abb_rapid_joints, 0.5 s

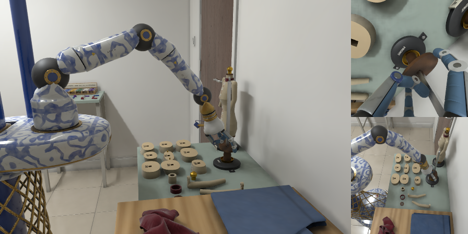R joints -20 64 -10 78 21 18 -12, 680 148 81, 36 6 -93, 92 17 36, 89, tips 0 27 99, 58 30 148, -58 30 148. Torso joints 590. Base. Camera 331 -967 533, 13 96 -26, 99 -14 -2
MoveAbsJ [-20.4,64.1,-10.1,78.1,21.1,17.9,-11.6], vmax, fine, tool0;
g_MoveTo 88.9;
Set_thumb [0.0,27.2,98.5];
Set_index [58.0,29.9,148.1];
Set_middle [-57.6,29.8,147.8];
Set_torso [590.4];
Set_base [0.0,0.0,0.0];

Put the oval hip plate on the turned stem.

MoveAbsJ [-20.2,65.0,-9.8,77.7,21.1,17.4,-11.7], vmax, fine, tool0;
g_MoveTo 74.3;
Set_thumb [0.0,27.7,98.9];
Set_index [53.1,29.3,148.8];
Set_middle [-52.9,29.3,148.5];
Set_base [0.1,-0.1,0.0];
